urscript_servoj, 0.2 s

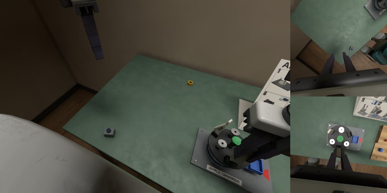R joints 114 43 -105 126 -75 81 79, 345 -151 166, 0 0 -100, 0 -100 0, 17. L joints 121 63 -93 103 -70 111 6, 400 329 307, 0 0 -100, -61 -79 0, 36. Torso joints 396. Base. Camera 140 35 512, 59 29 -76, 44 -90 0
servoj([1.9941, 0.7520, -1.8350, 2.1999, -1.3080, 1.4218, 1.3867]) # right
rq_move(221) # right
servoj([2.1161, 1.0977, -1.6175, 1.8025, -1.2136, 1.9335, 0.1120]) # left
rq_move(184) # left
set_torso([0.396])
set_base([0.000, 0.000, 0.0000])

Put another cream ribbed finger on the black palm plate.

servoj([1.9825, 0.7488, -1.8426, 2.2007, -1.3246, 1.4120, 1.3899]) # right
rq_move(253) # right
set_base([0.000, 0.000, -0.0005])
